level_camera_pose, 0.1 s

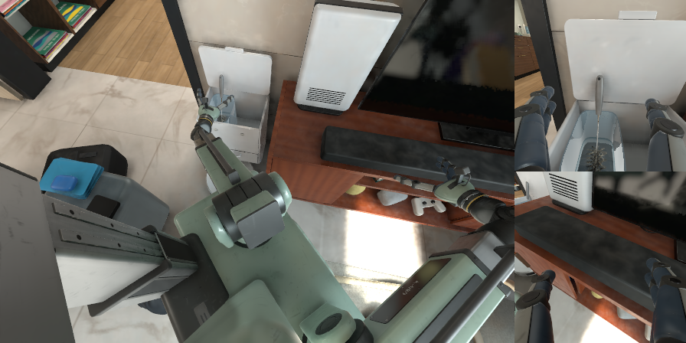R 539 616 292, -18 56 81, 93 -16 32, 126, tips 0 -75 146, 12 74 147, -12 74 147. L -186 724 718, 13 11 98, 99 3 -14, 126, tips 0 75 146, 12 -74 147, -12 -74 147. Camera 1296, 1 91 42, 100 -1 0
R635654323482556581593484532126t500500500i500500500m500500500 L454681430513511598599503486126t500500500i500500500m500500500

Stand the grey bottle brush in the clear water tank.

L453677426514511598599503486126t500499499i500499500m500499500
